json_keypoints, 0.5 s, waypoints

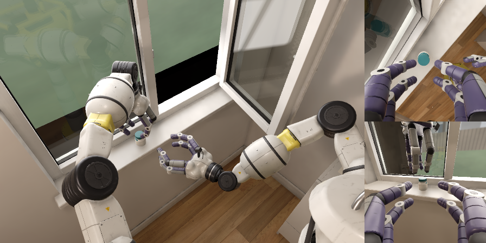R 797 142 77, 81 58 -8, 59 -81 -1, 78, tips 29 -52 235, 29 52 235, -29 52 235, -29 -52 235. L 914 268 137, 0 0 -100, -54 -84 0, 54, tips 29 40 235, 29 -39 234, -29 -39 234, -29 39 234. Camera 75 298 1038, 66 -21 -72, -31 -95 0
{"right": {"points": [699.9, 72.1, 87.2, 768.1, 181.9, 77.7, 825.4, 102.6, 76.8], "thumb": [29.1, -51.8, 234.7], "index": [29.5, 51.6, 235.1], "middle": [-29.5, 51.8, 234.5], "ring": [-29.5, -51.7, 234.6]}, "left": {"points": [914.5, 268.7, 257.2, 894.4, 237.4, 137.3, 933.9, 299.5, 137.1], "thumb": [29.5, 39.9, 234.7], "index": [29.5, -39.4, 234.4], "middle": [-29.5, -39.2, 234.3], "ring": [-29.5, 39.2, 234.3]}}

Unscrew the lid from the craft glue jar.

{"right": {"points": [700.7, 80.0, 85.7, 771.4, 187.8, 72.6, 826.7, 107.2, 72.5], "index": [29.5, 51.6, 235.0], "ring": [-29.5, -51.6, 234.6]}, "left": {"points": [911.6, 277.5, 195.4, 891.4, 246.8, 75.4, 931.5, 308.7, 75.5], "thumb": [29.5, 39.5, 234.0], "index": [29.5, -39.1, 234.5], "middle": [-29.5, -38.2, 234.3], "ring": [-29.5, 38.2, 234.3]}}
